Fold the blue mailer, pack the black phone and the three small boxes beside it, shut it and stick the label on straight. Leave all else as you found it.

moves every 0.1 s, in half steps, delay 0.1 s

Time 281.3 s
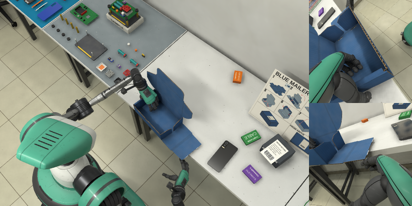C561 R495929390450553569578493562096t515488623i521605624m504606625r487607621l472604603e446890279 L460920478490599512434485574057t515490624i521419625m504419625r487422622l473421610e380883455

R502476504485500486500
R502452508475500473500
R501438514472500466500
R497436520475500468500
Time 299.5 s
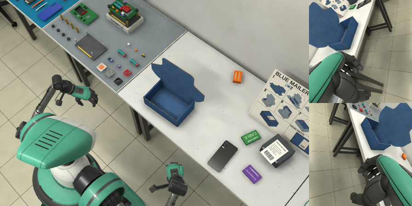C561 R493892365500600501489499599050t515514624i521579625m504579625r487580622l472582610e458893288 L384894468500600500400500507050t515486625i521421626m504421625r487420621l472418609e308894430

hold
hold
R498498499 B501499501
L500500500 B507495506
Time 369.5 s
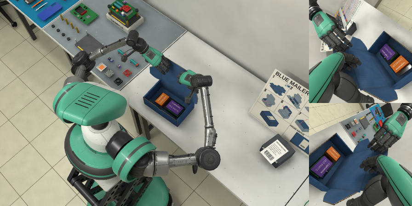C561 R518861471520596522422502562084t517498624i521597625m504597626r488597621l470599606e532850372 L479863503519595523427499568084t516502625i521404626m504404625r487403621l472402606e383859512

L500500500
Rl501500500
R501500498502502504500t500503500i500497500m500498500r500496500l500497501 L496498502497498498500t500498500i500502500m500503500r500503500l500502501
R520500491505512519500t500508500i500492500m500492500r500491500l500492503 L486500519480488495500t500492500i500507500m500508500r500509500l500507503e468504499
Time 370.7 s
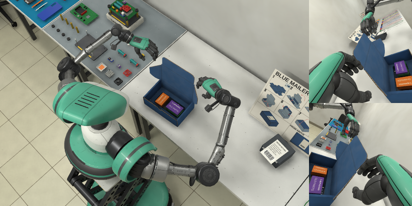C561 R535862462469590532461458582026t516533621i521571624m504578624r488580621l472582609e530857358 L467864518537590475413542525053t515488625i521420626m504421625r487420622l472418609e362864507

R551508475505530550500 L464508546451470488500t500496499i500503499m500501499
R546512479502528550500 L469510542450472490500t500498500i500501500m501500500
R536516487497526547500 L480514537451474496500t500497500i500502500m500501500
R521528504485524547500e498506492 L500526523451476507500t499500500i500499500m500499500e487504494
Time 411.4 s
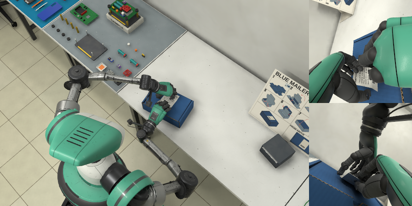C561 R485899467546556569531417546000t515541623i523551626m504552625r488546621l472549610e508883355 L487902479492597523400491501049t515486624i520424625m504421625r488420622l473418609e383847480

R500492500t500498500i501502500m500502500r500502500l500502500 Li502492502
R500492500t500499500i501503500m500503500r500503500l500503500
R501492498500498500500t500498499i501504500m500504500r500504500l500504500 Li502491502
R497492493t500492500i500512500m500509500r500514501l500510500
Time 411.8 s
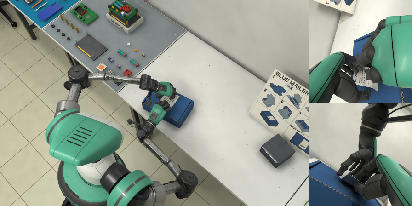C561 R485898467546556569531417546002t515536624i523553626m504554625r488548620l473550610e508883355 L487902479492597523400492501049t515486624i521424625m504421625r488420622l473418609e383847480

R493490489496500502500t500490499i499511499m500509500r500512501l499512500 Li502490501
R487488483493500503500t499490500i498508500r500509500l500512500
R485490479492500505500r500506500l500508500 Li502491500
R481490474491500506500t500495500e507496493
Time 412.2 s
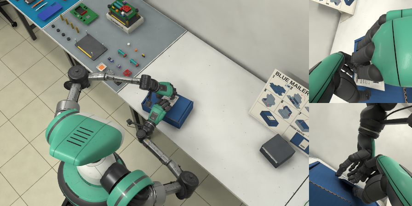C561 R485897465545558568532418548022t515527624i522564625m504563625r488560621l472562610e509883354 L487902479492597523400492501050t515486624i522421626m504421625r488420622l473418609e383847480

R483492473491500506500t500502500m500501500 Li501491500
R485492474491500506500t500506500r500502500 Li500492500
R483496473491500506500 Li500493500
R497494467
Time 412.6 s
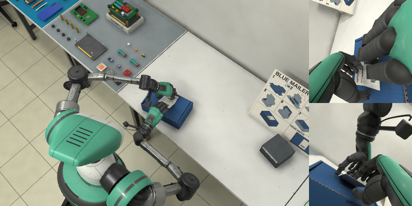C561 R480895459543563565535422553024t515525624i521564626m504564625r488564621l472567610e510882352 L487902479492597523400492501051t515486624i522420626m504421625r488420622l473418609e383847480

R521494454500500500500e524488456
R547494442505500496500e536478430 Li500494500
R564496434510498492500e538470411
R572496429512498491500e536466400
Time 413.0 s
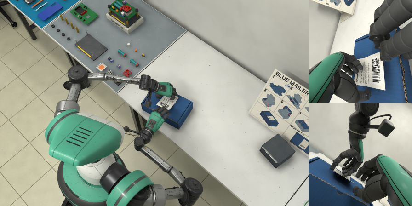C561 R483893450542564565535423553020t515529624i521564626m504564625r488565621l472567610e514881344 L487902479492597523400492501051t515486624i521419625m504421625r488420622l473418609e383847480

R575496428514498492500e529460396
R575494428514500492500e521456398 Li501494501
R574494430514500492500e512450400
R560496445511500493500
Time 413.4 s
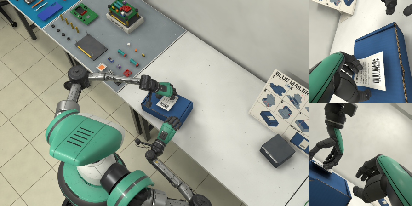C561 R498892436545555571530416546020t515529624i521564626m504564625r488565621l472567610e521873323 L487902478492597523400492501051t515486624i521420625m504421625r488420622l473418609e383847480

R531498472 Li501495501
R510502495
hold
hold
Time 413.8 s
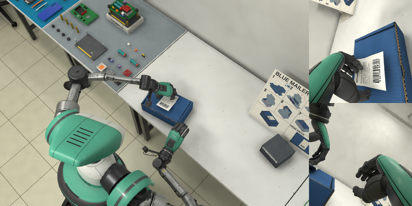C561 R505891428546549574527413542020t515529624i521564626m504564625r488565621l472567610e522867313 L487902479492597523400492501051t515486624i521420625m504421625r488420622l473418609e383847480

hold
Li501495501
R502504504
hold
Li501495500
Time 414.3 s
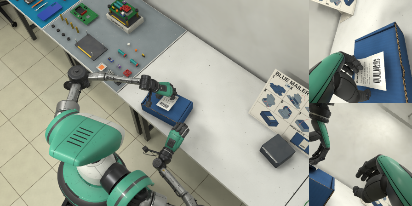C561 R506891428546550573527413542020t515529624i521564626m504564625r488565621l472567610e522868313 L487902479492597523400492501050t515486624i521420626m504421625r488420622l473418609e383847480

hold
Li500496500
hold
L496518507
L495514516495492504500
L496510526490482501500
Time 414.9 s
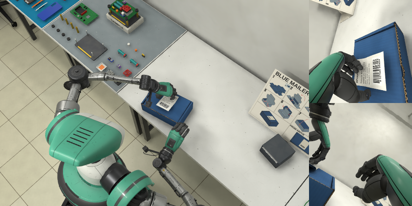C561 R506891429546550573527413542020t515529624i521564626m504564625r488565621l472567610e521868313 L487902479492597523400492502050t515486624i521420625m504421625r488420622l473418609e383847480

R502502504 L499508521487466499500e500500500
L506508506485456498500e510500499
L510508492482450498500i500498500e520502498
L512506488482446498500
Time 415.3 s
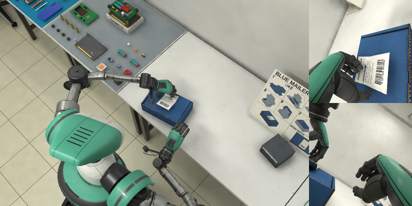C561 R506892429546550573527413542020t515529624i521564626m504564625r488565621l472567610e522868313 L487902481491599513402494483051t515486624i521420626m504421625r488420622l473418609e383847480

L513506487482446498500
L513504487482448498500i500496501
L513502490480448497500
L512502488482450498500
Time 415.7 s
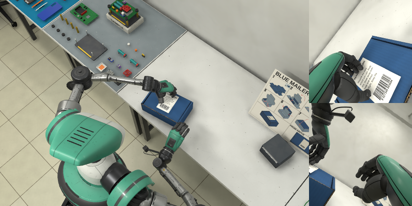C561 R506891429546550573527413542020t515529624i521564626m504564625r488565621l472567610e522868313 L489902478492600498414492450050t515486624i521420625m504421625r488420622l473418609e387848479

L502504482487464499500
L489506472493482500500i500498500
L477506465497494501500
L473506460i500503499
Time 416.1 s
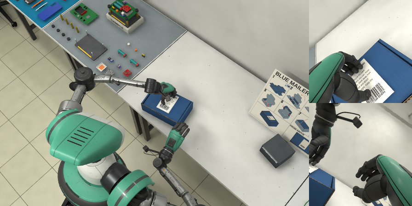C561 R506892429546550573527413542020t515529624i521564626m504564625r488565621l472567610e522868313 L490902474497599488429489431053t515486624i521416626m504421625r488420622l473418609e390850479

L472506462i500504499e487496502
L474506463
L474508463i500502500
L474506463
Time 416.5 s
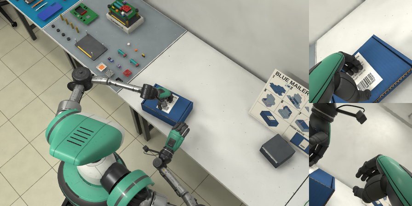C561 R506891429546550573527413542020t515529624i521564626m504564625r488565621l472567610e521868313 L486902467497599488429489430051t515486624i521420625m504420625r488420622l473418609e387849479

L473506460
L472506462m501501501
L474506463
L474504465
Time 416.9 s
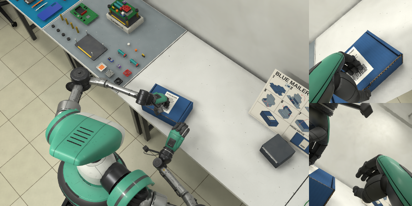C561 R506892429546550573527413542020t515529624i521564626m504564625r488565621l472567610e521868313 L481902459497599488429489430050t515486624i521421625m504420625r488420622l473418609e384850479

L482504475m500501501
hold
hold
hold
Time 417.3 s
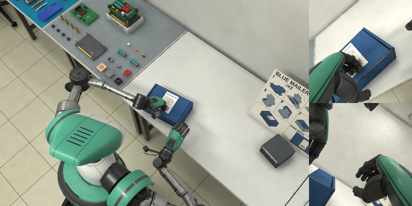C561 R506892429546550573527413542020t515529624i521564626m504564625r488565621l472567610e521868313 L478902455497599488429489430050t515486624i521421625m505421626r488420622l473418609e383851479

Lm499500501
L497486498
L494454499m499499500e500476504
L478438505500506500500
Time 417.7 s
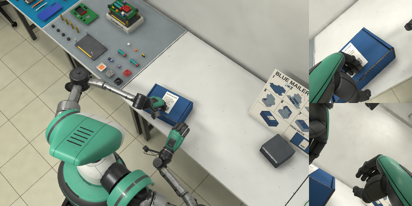C561 R506892429546550573527413542020t515529624i521564626m504564625r488565621l472567610e521868313 L478901454496599487429488430050t515486624i521421625m504421626r488420622l473418609e383851479

L447452517506518499500m500499499
L423474526509526496500
L414482529508528495500
L414482529508528495500
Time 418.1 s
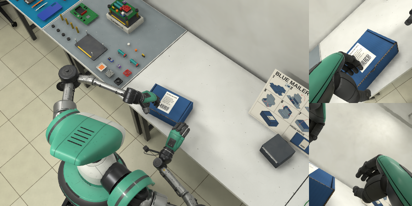C561 R506892429546550573527413542020t515529624i521564626m504564625r488565621l472567610e522868313 L467892458497600492421492439050t515486624i521421625m504421625r488420622l473418609e372846480

L414484529508528495500
L414484529509528496500
L414484529509528496500
L434486523507522497500
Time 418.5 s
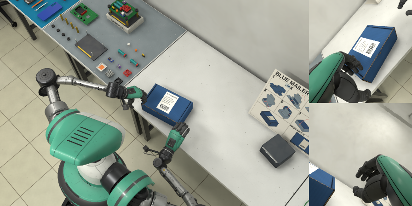C561 R506892429546550573527413542020t515529624i521564626m504564625r488565621l472567610e522868313 L449889464499600499410498456050t515486624i521421625m504420625r488420622l473418609e347841474

L465492511
hold
L502500501
hold
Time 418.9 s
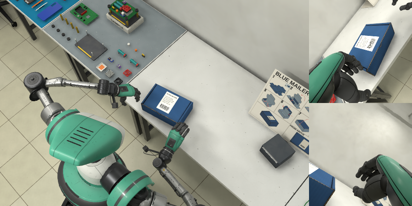C561 R506892429546550573527413542020t515529624i521564626m504564625r488565621l472567610e522868313 L443887466500600501407500462050t515486624i521421625m504420625r488420622l473418609e335838467

R501498498t500497500i500503499m500503500r500503500l500503500 Lt500503500i500497500m500497500r500497500l500497500
R505490491t500491500i500509499m500509500r500508500l500509500 L494492501t500508500i500491500m500492500r500492500l500492500
R513484487t500486500i500514500m500514500r500511501l500513500 L490484505t500514500i500486500m500487500r500487500l500490499
R518480483t500483500i500517500m500515500r500513501l500515500 L487480506t500517500i500486500m500483500r500484500l500489497
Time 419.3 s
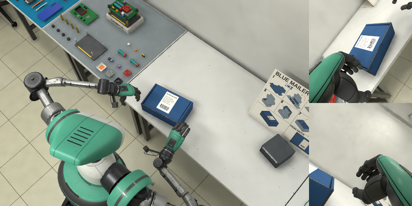C561 R507891428546550573527413542030t515524624i521569625m504570625r488570621l472572610e522867312 L442886466500600500408500462060t515490625i521415625m504416625r488415622l472412609e335838467

R519480481t500482500i500518500m500517500r500514501l501514500 L486480508t500517499i500486500m500482500r500482500l500489495
R519478481t500482500i499518500m500518500r500516500l500514498 L488480509t500514499i500489500m500486500r500489500
R518478483t500481500i499516500m500519500r500517500l500513496 L488478509r500492500l500493496
R518480483t501484499i500517499m500518500r500522499l499514494 L486478508i500496499l499494497
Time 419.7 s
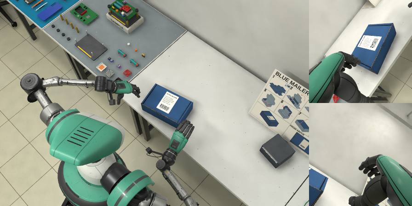C561 R510887425546550573527413542074t515503624i521592626m504591625r488588622l473591609e522863307 L440882468500600500407500462096t515510624i521397625m503395626r488396622l473402606e332837464

R519480481t500488499l500511495 L486478508i500497499l499494497
R519480481r500509499 L485478505l499495497
R518480483t500497499l500504498 L485480505
R509488489 L491486504
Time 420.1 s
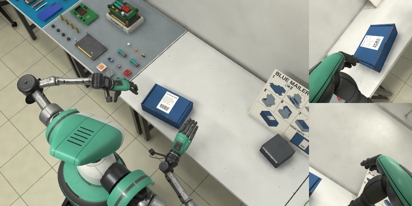C561 R514883421546550573527413542096t515488623i521605625m503606625r488607622l473602603e521858302 L437878469500600500408500462096t515512623i521394624m503394626r488393622l472397603e329836462

Rl499502499
hold
R502500501
hold
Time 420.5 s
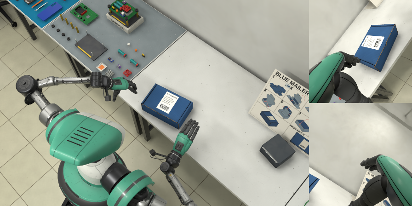C561 R515882420546550573527413542096t515488623i521605625m503606625r488606622l472605602e521856300 L436877470500600500408500462096t515512623i521394624m503394626r488393622l473399604e328835461

hold
hold
hold
hold
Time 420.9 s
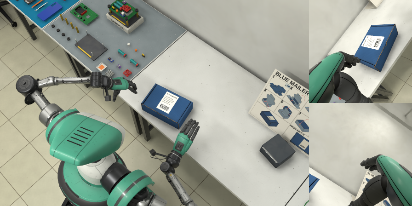C561 R515882420546550573527413542096t515488623i521605625m503606625r488606622l472605602e521856300 L436877470500600500408500462096t515512623i521394624m503394626r488393622l473399604e328835461

hold
hold
hold
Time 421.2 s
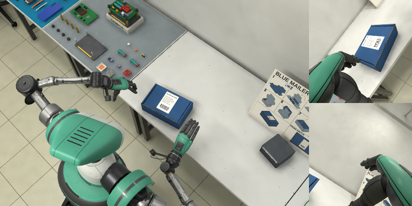C561 R515882420546550573527413542096t515488623i521605625m503606625r488606622l472605602e521856300 L436877470500600500408500462096t515512623i521394624m503394626r488393622l473399604e328835461

hold
hold
hold
hold
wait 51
done
